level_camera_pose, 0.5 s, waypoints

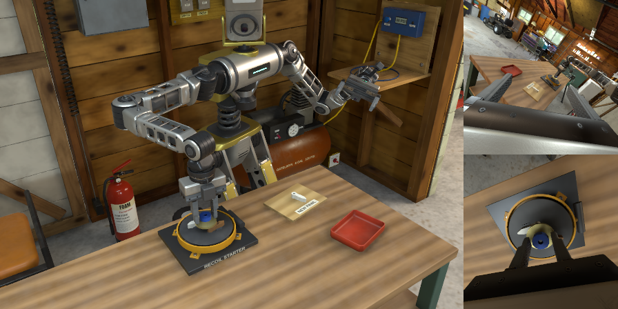R -94 661 862, 0 100 0, 90 0 45, 41. L 389 509 1264, -45 7 -89, -85 -32 41, 110. Base. Camera 745, -2 49 87, 100 4 0
R477665466500600500590500545041 L597627566455507411415468541110 B500500500

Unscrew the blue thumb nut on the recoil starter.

R477665466500600500600500495041
